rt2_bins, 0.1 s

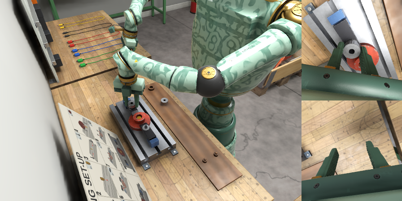R 391 -321 128, 30 -7 -95, -22 -98 0, 59. L 488 -33 99, 0 0 -100, -74 67 0, 33. Base. Camera 694 545 688, -33 -65 -69, -88 48 -3

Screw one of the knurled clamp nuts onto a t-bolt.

0 128 128 128 128 128 128 119 128 128 128 128 128 103 202 128 128 128
